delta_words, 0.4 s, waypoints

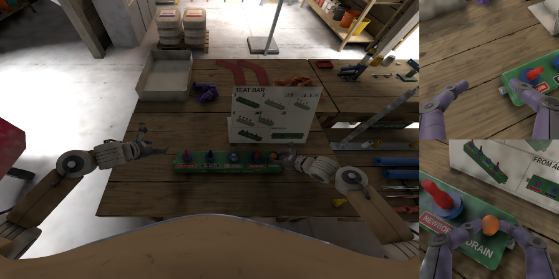R 303 658 332, -29 76 59, 90 1 43, 19, tips 0 -17 145, 0 19 146. L -221 569 339, 24 77 60, 93 0 -37, 62, tips 0 39 146, 0 -39 147. Base. Head 0 57. Camera 738, 0 84 54, 100 0 0

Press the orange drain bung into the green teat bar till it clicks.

R right 1 down 17 near 4 tipaway 0 close 15t500535478i500451464 L right 0 open 1t500500500i500499500 B500500500 E500500
